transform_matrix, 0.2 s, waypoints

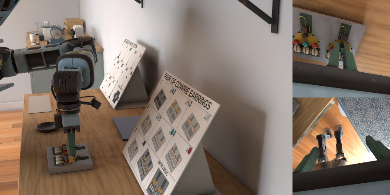R 289 -198 252, 0 0 -100, 0 -100 0, 110. L 461 45 52, 0 0 -100, 49 -87 0, 10. Base. Camera 983 -1059 530, -24 94 -26, 97 25 -2
right matrix: 1.000 0.000 0.000 0.289 0.000 -1.000 0.000 -0.198 0.000 0.000 -1.000 0.252; gripper: 0.110
left matrix: 0.871 0.490 -0.002 0.461 0.490 -0.871 -0.002 0.045 -0.003 0.000 -1.000 0.052; gripper: 0.010
base: 0.000 0.000 0.000

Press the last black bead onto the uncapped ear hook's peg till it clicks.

left matrix: 0.871 0.491 -0.002 0.461 0.491 -0.871 -0.001 0.046 -0.003 0.000 -1.000 0.048; gripper: 0.000
